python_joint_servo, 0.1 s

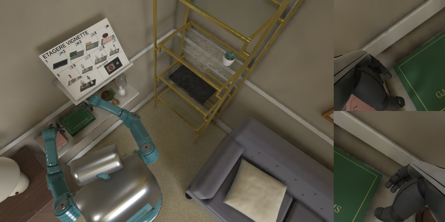R joints 75 13 -45 64 37 -71 34, 713 -106 862, -1 18 -98, 100 5 0, 46, tips 15 17 124, 21 78 125, 4 78 125. L joints 62 12 -29 83 18 -85 40, 677 137 863, 4 -18 -98, -99 -15 -2, 30, tips 15 -15 125, 15 -78 125, 6 -44 75. Torso joints 207. Base. Camera -136 -117 2169, 32 -31 -89, -61 -79 5
right.servo_j([1.312, 0.235, -0.785, 1.124, 0.639, -1.238, 0.592])
right.gripper.move(0.046)
right.move_thumb(0.015, 0.017, 0.124)
right.move_index(0.021, 0.078, 0.125)
right.move_middle(0.004, 0.078, 0.125)
left.servo_j([1.081, 0.209, -0.515, 1.446, 0.317, -1.480, 0.690])
left.gripper.move(0.030)
left.move_thumb(0.015, -0.015, 0.125)
left.move_index(0.015, -0.078, 0.125)
left.move_middle(0.006, -0.044, 0.075)
torso.move(0.207)
base.move(0.000, 0.000, 0.000)

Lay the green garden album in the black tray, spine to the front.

right.servo_j([1.308, 0.234, -0.784, 1.120, 0.640, -1.231, 0.590])
left.servo_j([1.072, 0.210, -0.514, 1.448, 0.316, -1.471, 0.692])
left.move_thumb(0.015, -0.016, 0.125)
left.move_index(0.015, -0.078, 0.126)
